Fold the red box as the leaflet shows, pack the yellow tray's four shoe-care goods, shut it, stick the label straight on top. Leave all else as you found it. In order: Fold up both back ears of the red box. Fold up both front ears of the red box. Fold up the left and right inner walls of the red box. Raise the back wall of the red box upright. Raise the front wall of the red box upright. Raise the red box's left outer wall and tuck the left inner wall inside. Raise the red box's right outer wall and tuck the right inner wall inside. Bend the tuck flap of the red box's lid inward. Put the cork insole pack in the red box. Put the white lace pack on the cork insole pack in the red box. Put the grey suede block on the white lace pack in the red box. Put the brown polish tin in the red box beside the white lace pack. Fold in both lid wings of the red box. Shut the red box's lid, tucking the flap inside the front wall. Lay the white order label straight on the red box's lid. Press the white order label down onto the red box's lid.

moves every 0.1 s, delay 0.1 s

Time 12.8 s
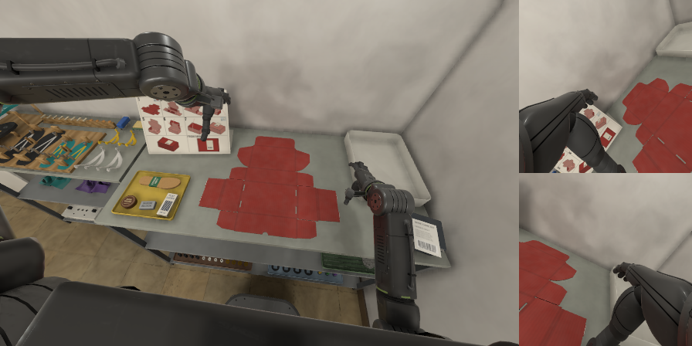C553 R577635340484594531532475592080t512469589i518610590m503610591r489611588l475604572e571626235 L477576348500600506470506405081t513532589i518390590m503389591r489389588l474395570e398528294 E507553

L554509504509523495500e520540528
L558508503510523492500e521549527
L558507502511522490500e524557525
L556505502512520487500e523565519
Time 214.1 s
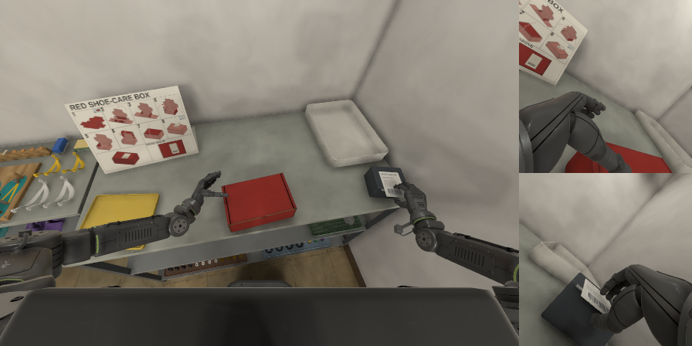C556 R630659332506574567507433574030t512518604i517561605m504561605r490561603l477563592e624581244 L467649338591518537537501407081t513511603i518412605m503410605r490410602l477414587e393596265 E500556

Rt500503500i500497500m500498500r500496500l500499500 L501499499504503505500t500498501i500503501m500503500r500503500l500503502
Rt500505500i500494500m500495500r500494500l500497500 L503497499509506511500t500492501i500508501m500509500r500509500l500507504
Rr500494500 L504496499513509516500t500489501i500512500m500512500r500512500l500510505
Rt500504500i500494500m500495500r500494500l500496500 L505496499514510517500t500489501m500512500r500512500l500510504
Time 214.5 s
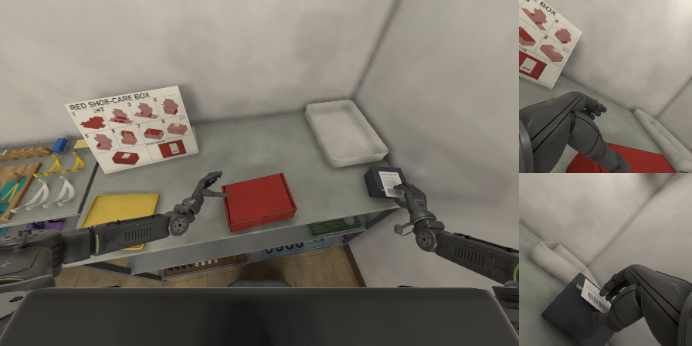C556 R630659332506574567507433574024t512521604i517557606m504558605r490557603l477561592e624581244 L468649338591522535534508406076t513506604i518418606m503416605r490416602l476418589e393595266 E500556

Rt500504500i500494500m500495500r500494500l500496500 L505496499514510518500t500488500m500512500r500512500l501510502
Ri500494500m500495500r500494500l500496500 L505496499514510518500t500488500i500506499m500512500r500512500l500512500
Rt500504500i500494500m500495500r500494500l500495500 L505496499514510518500t500489500i500511500m500512500r500512500l500509499
Rt500504500i500494500m500495500r500494499l500495500 L505496499514510518500t500489500i500513500m500510500r500507500
